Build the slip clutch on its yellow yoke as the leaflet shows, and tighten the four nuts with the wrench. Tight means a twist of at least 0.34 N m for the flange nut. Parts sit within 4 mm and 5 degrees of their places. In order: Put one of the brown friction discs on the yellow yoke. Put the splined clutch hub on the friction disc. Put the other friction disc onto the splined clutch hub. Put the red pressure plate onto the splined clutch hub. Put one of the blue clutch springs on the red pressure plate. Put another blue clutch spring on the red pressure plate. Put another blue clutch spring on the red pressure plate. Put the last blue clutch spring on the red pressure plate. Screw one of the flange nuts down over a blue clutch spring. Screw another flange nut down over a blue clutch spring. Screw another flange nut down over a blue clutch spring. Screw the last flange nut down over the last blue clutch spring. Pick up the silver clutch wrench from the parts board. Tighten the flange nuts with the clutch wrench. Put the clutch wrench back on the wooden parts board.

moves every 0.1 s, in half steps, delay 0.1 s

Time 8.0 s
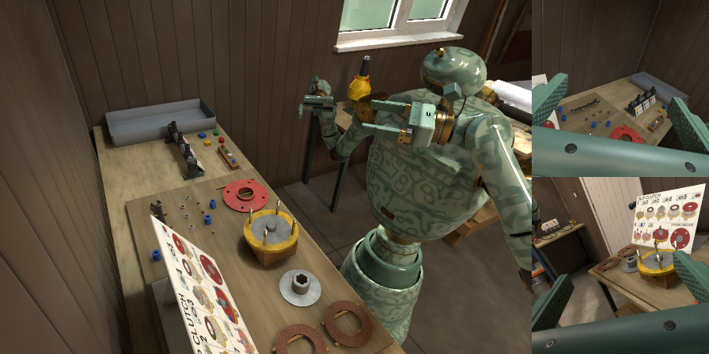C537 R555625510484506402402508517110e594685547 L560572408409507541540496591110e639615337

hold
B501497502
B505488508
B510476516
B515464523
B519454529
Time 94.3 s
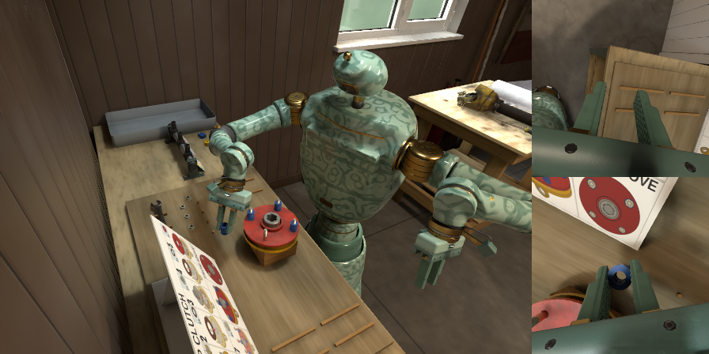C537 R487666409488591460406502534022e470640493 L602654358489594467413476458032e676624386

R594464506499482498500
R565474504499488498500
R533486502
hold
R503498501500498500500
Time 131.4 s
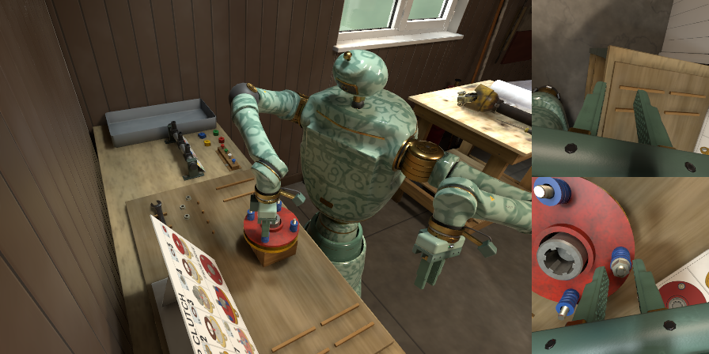C537 R511663407502600499502499400028e488595477 L602654358489594467413475458032e676623386

R425504550500412500508
R415524556500400500500
R412536560500396500500
R410544561500394500500
R410548561501394502500
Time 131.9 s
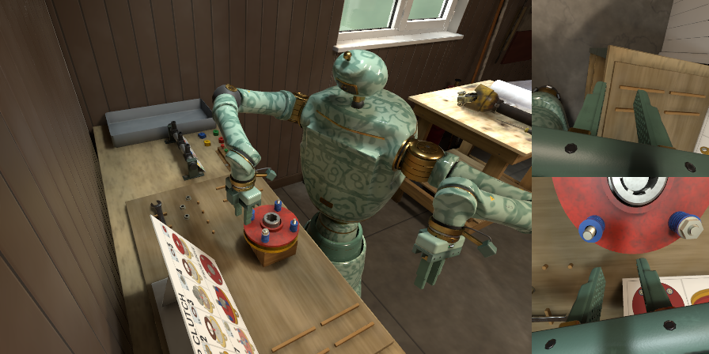C537 R490667420502600498576497435036e470608494 L602654358489594467413475458032e677623386

R410548561501394502500
R411548558500394500500
R411548558500394500500
R412548560501392502500
R410548561499392503500
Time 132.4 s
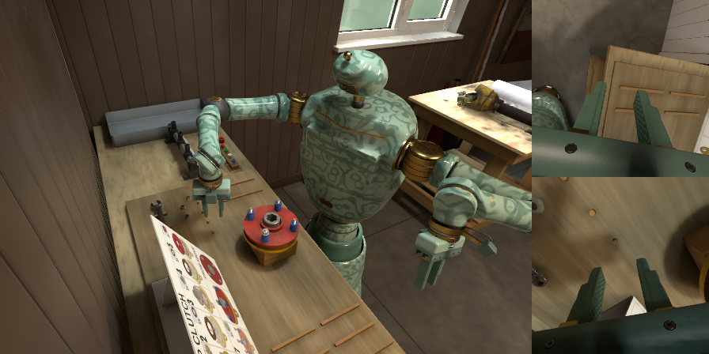C537 R465680436502600498596499527036e462626511 L602654358489594467413475458032e677623386

R414546559498396501500
R420544553500404500500
R435536544501420502500
R453524531501442502500
R473512518499466503500
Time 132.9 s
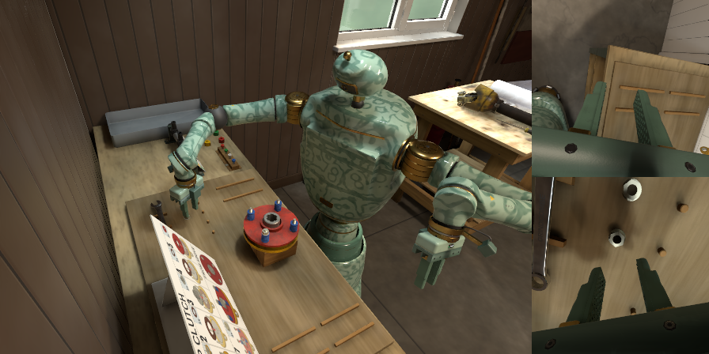C537 R444692449502600498543501590036e461637521 L602654358489594467413475458032e676623386

R490504506498486501500
R500500500500496500500
hold
hold
hold
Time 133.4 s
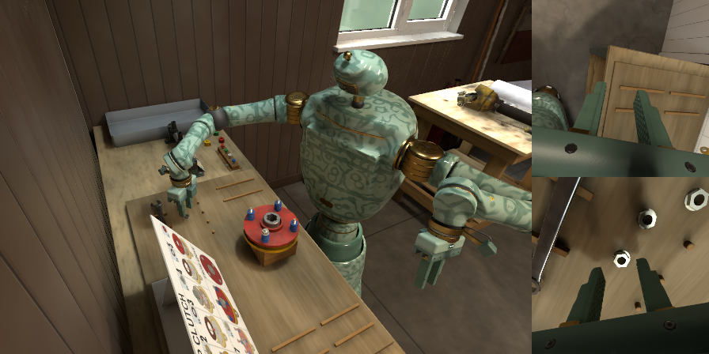C537 R441693450501600498533502594036e461637522 L602654358489594467413475458032e676623386

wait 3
R501504502500482500500
R501510502498464501500
R501518502498452501500
R501522502500450500500
R501526502500468500500
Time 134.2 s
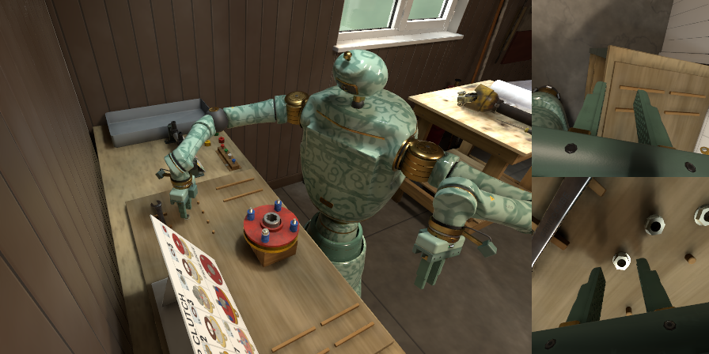C537 R441696451501600497507503600036e461641522 L602654358489594467413475458032e676623386

R501528502
R501516502
R500504500500500500471
R500500500
hold
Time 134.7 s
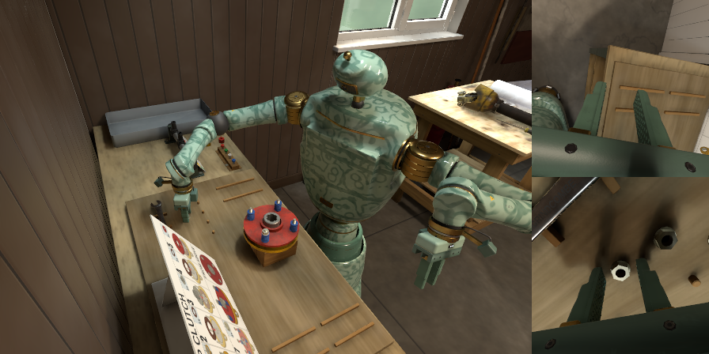C537 R441700451501600497497503600016e462643522 L602654358489594467413475458032e676623386

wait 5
R499500503
hold
hold
hold
R504480500500498500500
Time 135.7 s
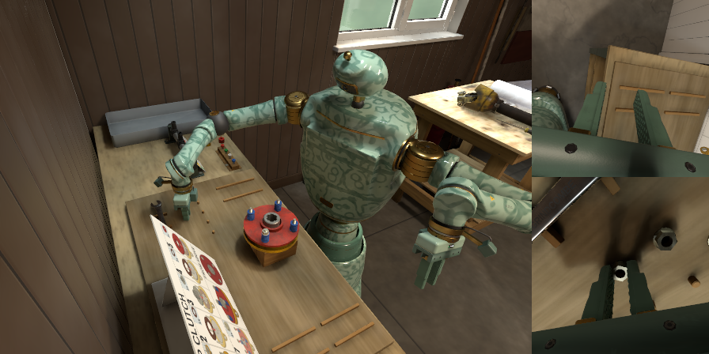C537 R441700451501600497497503600016e462643522 L602654358489594467413475458032e676623386

R510458497500494500500
R534440487500480500500
R563434478500464500500
R583430471500454500500
R589428467500448500500
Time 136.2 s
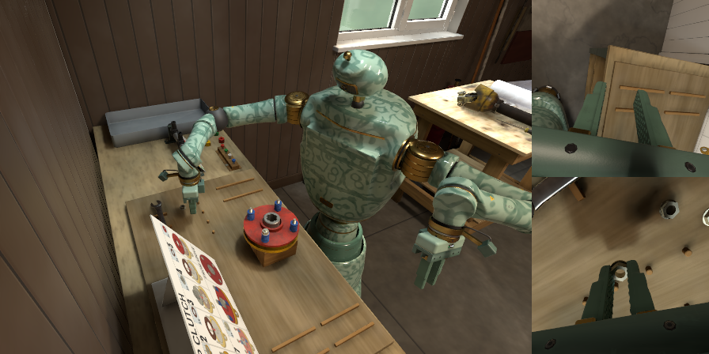C537 R453685447501600497473503596016e461636521 L602654358489594467413476458032e676623386

R593426465502446499500
R595424464501446497500
R595426464501446497500
R597430465500444500500
R601442463500442500500
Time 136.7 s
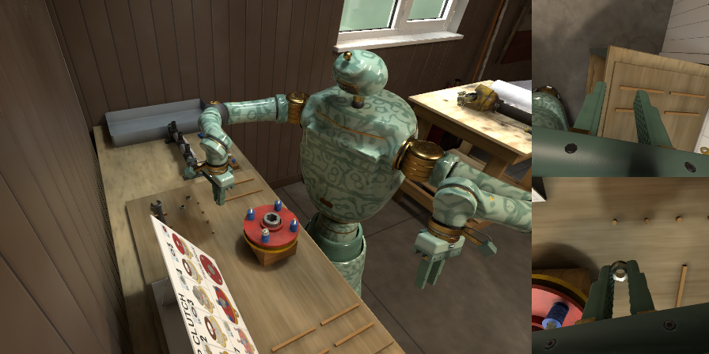C537 R479666438501600498430502571016e462626509 L602654358489594467413476458032e676623386

R604456461500438500500
R612472459501434497500
R615490459501434497500
R614500458499434498500
R614504458499434498500
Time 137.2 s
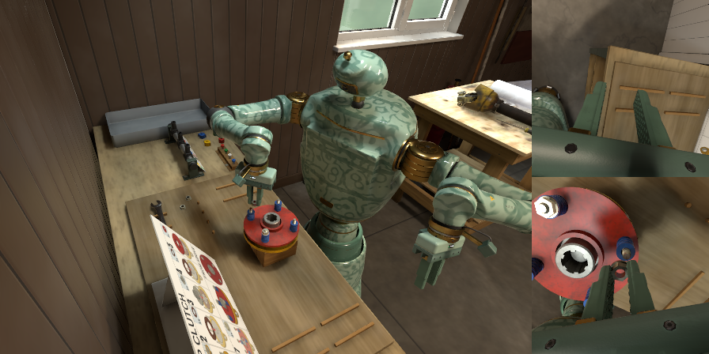C537 R508660428502600499402502518016e471623488 L602654358489594467413476458032e676623386

R612506459499436498500
R604508464498442501500
R580506470498454501500
R554502481499468498500
R526500492
